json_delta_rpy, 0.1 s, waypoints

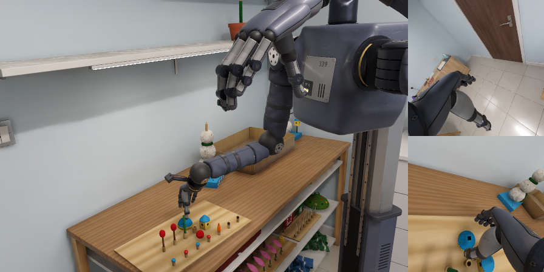R 433 -339 837, 16 -2 -99, -7 -100 0, 72, tips 15 4 125, 21 90 126, 4 90 125, -12 91 122, -28 92 108. L 471 351 1398, 0 0 -100, -100 0 0, 96, tips 15 12 123, 21 -106 124, 4 -106 125, -13 -107 122, -28 -104 102. Camera 694 764 1489, -29 -91 -30, -95 32 -5

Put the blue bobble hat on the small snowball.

{"right": {"position": {"x": 1.3, "y": 4.3, "z": -6.6}, "rotation": {"roll": 0.2, "pitch": -0.6, "yaw": 0.0}, "thumb": {"thumb_x": 0.1, "thumb_y": -0.3, "thumb_z": 0.0}, "index": {"index_x": 0.0, "index_y": 0.2, "index_z": 0.0}, "middle": {"middle_x": 0.7, "middle_y": 0.2, "middle_z": 0.0}, "ring": {"ring_x": 0.0, "ring_y": -0.2, "ring_z": 0.0}, "little": {"little_x": 0.0, "little_y": 0.0, "little_z": 0.2}}, "left": {"position": {"x": 0.3, "y": -0.7, "z": -0.5}}}
